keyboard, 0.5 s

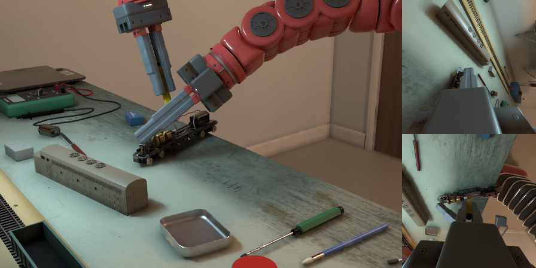R -66 189 801, 24 96 -15, 75 -9 66, 10. L -91 240 712, -78 57 -28, -61 -78 11, 0. Camera 1140, -1 32 95, 100 3 0

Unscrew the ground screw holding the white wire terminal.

R> a1 x9
